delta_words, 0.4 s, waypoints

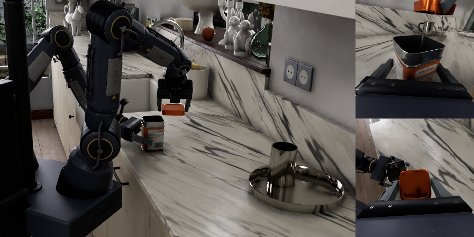R 1 471 1549, -4 82 58, 100 0 6, 81. L -60 597 1602, 93 19 -31, -31 0 -95, 110. Camera 645, 1 31 95, 100 -3 0

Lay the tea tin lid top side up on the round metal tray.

R right 97 up 18 near 79 cw 13 close 10 L left 30 up 7 away 10 open 1
